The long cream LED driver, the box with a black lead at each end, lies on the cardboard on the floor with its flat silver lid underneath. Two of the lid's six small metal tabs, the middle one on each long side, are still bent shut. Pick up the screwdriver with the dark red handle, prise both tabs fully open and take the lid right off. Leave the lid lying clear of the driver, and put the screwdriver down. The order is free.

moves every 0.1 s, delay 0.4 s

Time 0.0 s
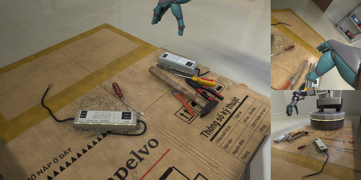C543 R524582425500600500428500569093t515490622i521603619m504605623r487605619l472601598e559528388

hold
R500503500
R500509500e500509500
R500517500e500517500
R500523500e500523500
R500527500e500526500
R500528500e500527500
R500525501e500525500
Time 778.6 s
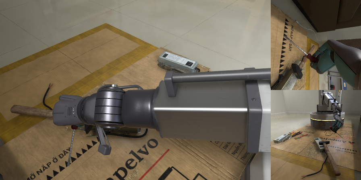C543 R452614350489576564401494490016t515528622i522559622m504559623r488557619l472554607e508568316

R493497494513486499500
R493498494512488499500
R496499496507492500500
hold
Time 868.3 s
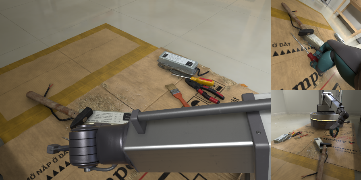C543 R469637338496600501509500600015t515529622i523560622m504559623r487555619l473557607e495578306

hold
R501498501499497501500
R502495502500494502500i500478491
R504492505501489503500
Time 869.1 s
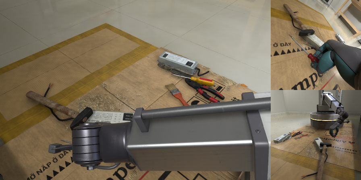C543 R470636339495600501503500600015t514529622i519560622m503558623r488555619l473557607e500577307

R501491509508484503500
R501491509509484503500i497482493
R500492509509484503500t503543475i495485494r500491496
R499493509510485502500
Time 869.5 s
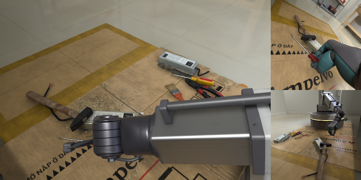C543 R471631343489599504479494598015t514529622i522560622m503558623r488555620l473557607e510575309

R499494509510485501500
R498493509511486501500t504543477i498480493
R497492508512486500500
R496493507512486499500t504542477i500478492
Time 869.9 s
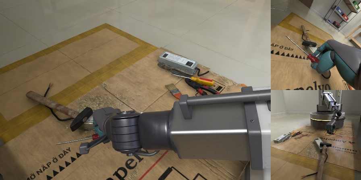C543 R471628347483598514458480588015t512528622i523559622m503558623r487556620l473557607e517575311

R496493507512487498500i502477491
R496492507512488498500
R496492506513488498500
R496492506513488497500i498480492
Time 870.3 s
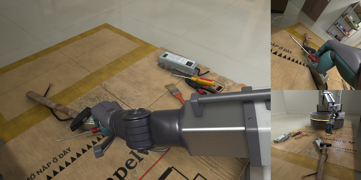C543 R470624350479594526441467573016t513529622i517561622m502558623r487555619l473557607e522576313

R496492505513488496500t504543476i498482493
R495492504514489495500i499480492
R495492502514489495500
R495492501514490495500i497481493
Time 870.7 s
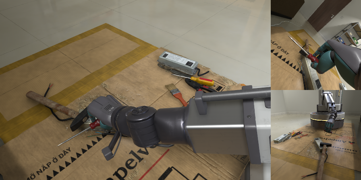C543 R468621354477589539427458554015t513528622i522559622m503558623r487555619l473557607e524577315

R496492501515491495500i495484494
R495493501515491495500
R495494500515491495500i499479492m503480489
R495495499515492495500
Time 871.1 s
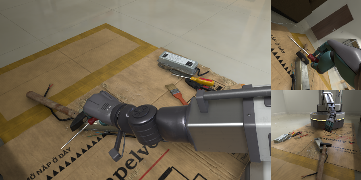C543 R466618355476582552417455533015t513528622i525558622m503558623r487556619l473557607e524577316

R496496499515492495500
R496497499515491495500t505544476i493486495m503481490r502491496
R496497499515491495500
R496498498515491495500t507546475i493487495m503482490
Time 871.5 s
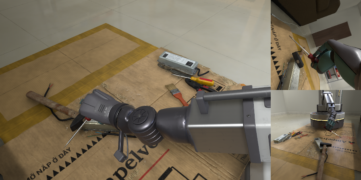C543 R464615356475571566410457512015t513528622i526558622m502558623r487555619l473557607e524578315

R496499497515491495500t506544476i496482493r501492497
R495499497515490495500i498479492m503481489r501493497
R495499498514490495500t503542477i499477491m504480489
R496500498514491495500
